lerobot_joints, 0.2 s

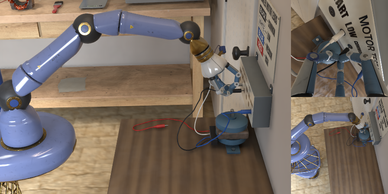R joints -19 48 -27 56 16 45 60, 788 42 183, 56 -8 -82, 37 -86 34, 1, tips 0 -8 133, 6 3 128, -7 7 134. Torso joints 472. Base. Camera 592 -1232 885, -6 87 -49, 100 4 -6
{"j1.pos": -18.5, "j2.pos": 47.9, "j3.pos": -26.6, "j4.pos": 56.1, "j5.pos": 16.1, "j6.pos": 45.4, "j7.pos": 59.5, "grip.pos": 0, "thumb_x.pos": 0.0, "thumb_y.pos": -8.3, "thumb_z.pos": 132.7, "index_x.pos": 6.2, "index_y.pos": 3.2, "index_z.pos": 128.3, "middle_x.pos": -6.8, "middle_y.pos": 7.1, "middle_z.pos": 133.6, "t1.pos": 471.8, "forward.pos": 0.0, "left.pos": 0.0, "turn_left.pos": 0.0}

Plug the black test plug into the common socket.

{"j1.pos": -17.8, "j2.pos": 49.2, "j3.pos": -26.5, "j4.pos": 53.6, "j5.pos": 16.3, "j6.pos": 46.4, "j7.pos": 59.7, "grip.pos": 6, "thumb_x.pos": 0.0, "thumb_y.pos": 9.7, "thumb_z.pos": 118.2, "index_x.pos": -9.3, "index_y.pos": -5.3, "index_z.pos": 114.3, "middle_x.pos": 16.2, "middle_y.pos": -9.4, "middle_z.pos": 109.1, "t1.pos": 471.8, "forward.pos": 0.1, "left.pos": 0.0, "turn_left.pos": 0.0}
